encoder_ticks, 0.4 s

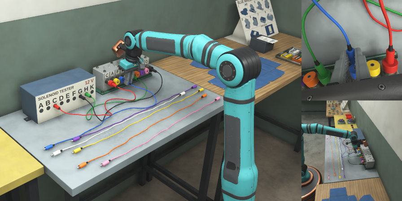R joints 19 6 96 1 67 -5, 720 -228 66, 17 -5 -99, 25 97 0, 13. Camera -126 1131 865, 41 -77 -49, -86 -50 6
2268,2120,3144,2057,2812,1988,13

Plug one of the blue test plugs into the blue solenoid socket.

2268,2126,3138,2057,2813,1988,0
